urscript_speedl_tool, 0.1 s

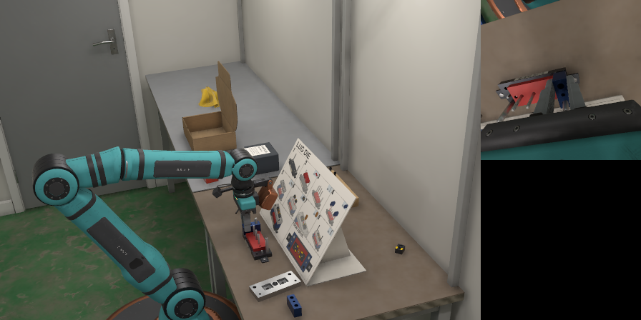R -50 1060 1595, 0 100 0, -26 0 97, 21. Base. Camera 1108, -3 46 89, 100 6 0

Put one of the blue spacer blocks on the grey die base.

speedl(in_tool([0.009, 0.010, 0.004, 0.00, 0.00, 0.00]), a=5)
rq_move(255)
set_base([0.000, 0.000, 0.00])
